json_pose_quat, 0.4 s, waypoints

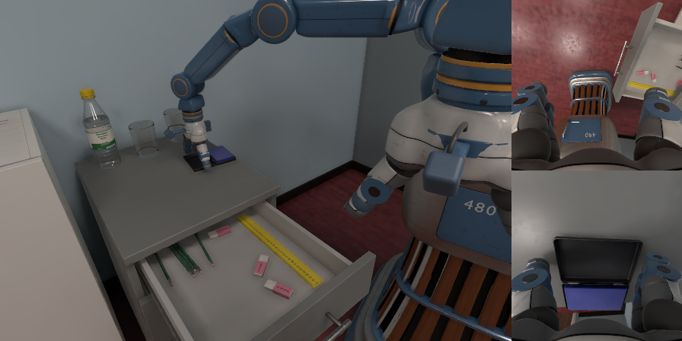R 200 -751 628, 0 -2 -100, -40 -91 2, 115, tips 0 -72 116, 15 69 119, -15 69 119. L 498 -87 862, 0 0 -100, 0 -100 0, 115, tips 0 72 116, 15 -71 117, -15 -71 117. Camera 760 -83 1048, -68 -54 -50, -60 80 -5
{"right": {"position": [0.200, -0.751, 0.628], "rotation": [0.009, 0.978, -0.206, 0.000], "gripper": 0.115, "thumb": [0.000, -0.072, 0.116], "index": [0.015, 0.069, 0.119], "middle": [-0.015, 0.069, 0.119]}, "left": {"position": [0.498, -0.087, 0.862], "rotation": [0.000, 1.000, 0.000, 0.000], "gripper": 0.115, "thumb": [0.000, 0.072, 0.116], "index": [0.015, -0.071, 0.117], "middle": [-0.015, -0.071, 0.117]}}

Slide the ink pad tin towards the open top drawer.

{"right": {"position": [0.200, -0.751, 0.617], "rotation": [0.009, 0.979, -0.204, -0.002], "thumb": [0.000, -0.071, 0.115], "index": [0.015, 0.073, 0.116], "middle": [-0.015, 0.073, 0.116]}, "left": {"position": [0.497, -0.087, 0.862]}}
